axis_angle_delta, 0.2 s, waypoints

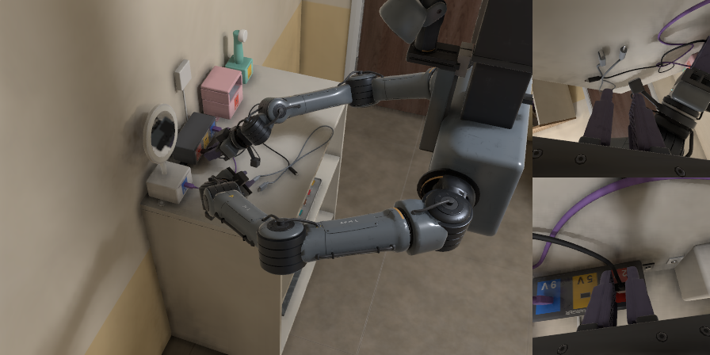R 732 -80 41, 74 0 -68, 0 100 0, 16. L 568 41 99, -6 -84 -54, 82 -35 45, 22. Base. Camera 103 1122 1345, 24 -65 -73, -94 -34 -1

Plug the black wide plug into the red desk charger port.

right position: 0.9 0.1 0.3; rotation: 0.72 -0.69 -0.02 0.1; gripper: 0.0
left position: 0.0 0.0 0.0; rotation: -0.36 -0.79 -0.50 0.2
base: 0.1 0.0 0.0
